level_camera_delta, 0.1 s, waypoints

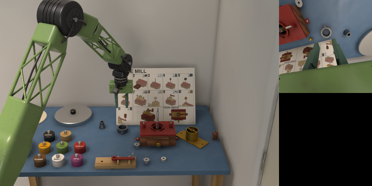R -93 855 1507, 0 100 0, -100 0 0, 38. Base. Camera 1002, 0 46 89, 100 1 0

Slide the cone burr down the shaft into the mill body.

R410540530499499500500 B500500500
